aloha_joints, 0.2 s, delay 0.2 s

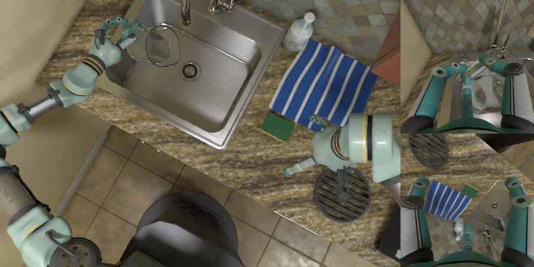R joints 112 29 -93 91 -111 120 113, 506 -129 312, 0 0 -100, 0 100 0, 142, tips 0 -82 147, 71 41 147, -71 41 147. L joints 50 77 -69 101 -11 -26 -136, 621 486 181, 97 -1 -22, 9 -90 43, 29, tips 0 38 148, 6 -6 144, -18 -11 148. Torso joints 466. Camera 318 73 1042, 13 8 -99, 47 -88 -1
[0.872, 1.345, -1.200, 1.756, -0.191, -0.450, -2.373, 0.20, 0.000, 0.038, 0.148, 0.006, -0.006, 0.144, -0.018, -0.011, 0.148, 1.955, 0.498, -1.620, 1.594, -1.944, 2.094, 1.966, 1.00, 0.000, -0.082, 0.147, 0.071, 0.041, 0.147, -0.071, 0.041, 0.147, 0.466]

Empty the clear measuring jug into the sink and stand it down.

[0.931, 1.329, -1.270, 1.831, -0.127, -0.612, -2.541, 0.09, 0.000, 0.038, 0.146, -0.006, 0.003, 0.135, -0.012, -0.010, 0.145, 1.955, 0.499, -1.620, 1.595, -1.944, 2.093, 1.967, 1.00, 0.000, -0.082, 0.147, 0.071, 0.041, 0.147, -0.071, 0.041, 0.147, 0.467]
